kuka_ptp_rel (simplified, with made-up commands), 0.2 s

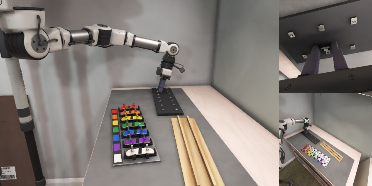R joints -56 93 108 60 79 91 5, 766 308 36, -25 3 -97, -12 -99 0, 25. Torso joints 608. Base. Camera 500 -749 375, 13 94 -31, 99 -15 -2

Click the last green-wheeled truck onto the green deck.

PTP_REL {A1 -0.08, A2 0.17, A3 -0.08, A4 0.14, A5 -0.08, A6 0.12, A7 -0.04}
GRIP(0.5)
